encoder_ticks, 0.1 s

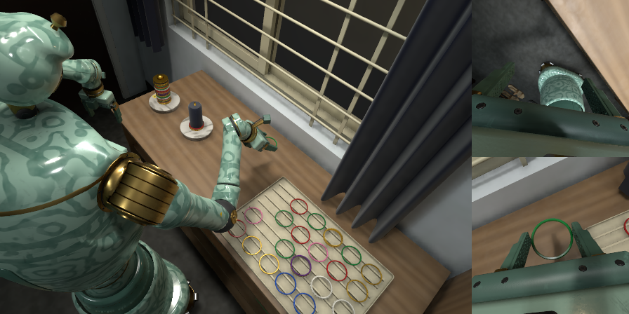R joints 31 18 -18 95 17 -100 -97, 597 -338 165, 58 -44 -68, -61 -80 0, 67. L joints 80 60 -91 115 102 -94 95, 423 279 165, 1 0 -100, 17 -98 0, 110. Torso joints 319. Base. Camera -132 -501 980, 58 23 -78, 42 -90 5
2397,2256,1839,3132,2246,910,950,67,2958,2729,1010,3352,3214,978,3124,110,319,0,0,2048

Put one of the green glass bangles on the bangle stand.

2454,2252,1807,3129,2305,921,871,64,2957,2730,1011,3351,3214,979,3123,110,319,0,0,2048
